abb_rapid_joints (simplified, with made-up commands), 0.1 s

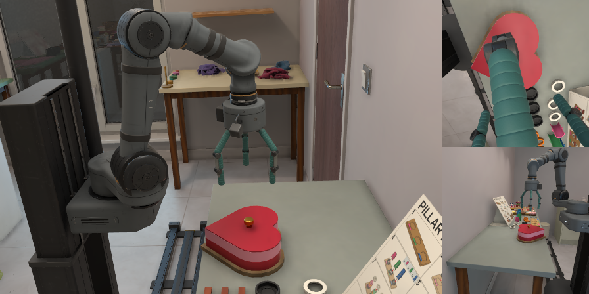R joints 52 -82 3 117 -20 71 -111, 389 9 217, 0 0 -100, 86 51 0, 128. Torso joints 735. Base. Camera 404 -950 696, -7 92 -38, 100 5 -6
MoveAbsJ [52.4,-82.2,2.7,116.8,-19.8,71.2,-110.8], v10, fine, tool0;
g_MoveTo 127.9;
Set_torso [734.6];
Set_base [0.0,0.0,0.0];

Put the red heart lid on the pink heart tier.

Stop;
